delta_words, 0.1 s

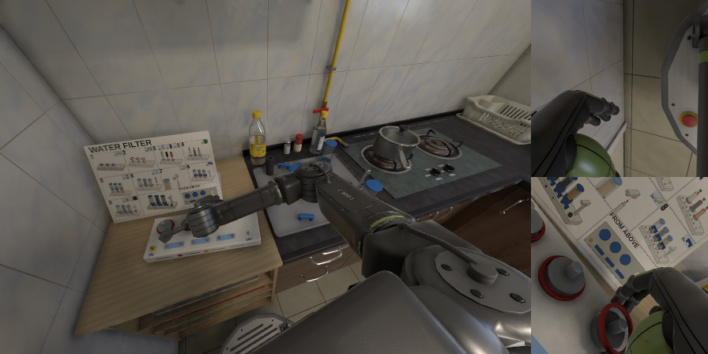R -192 553 348, 8 98 18, -43 -13 89, 52, tips 14 11 124, 25 78 126, 6 79 126, -10 40 64, -22 39 58. L -234 956 -184, 54 61 -59, 69 -71 -10, 96, tips 15 12 123, 21 -106 124, 4 -106 125, -13 -107 122, -28 -104 102. Base. Head -25 45. Camera 1443, 0 71 71, 100 0 0

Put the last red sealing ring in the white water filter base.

R left 1 down 2 open 12t500494500i499509500m500507500r500500500l500500499 L tipaway 0 B500500500 E501500
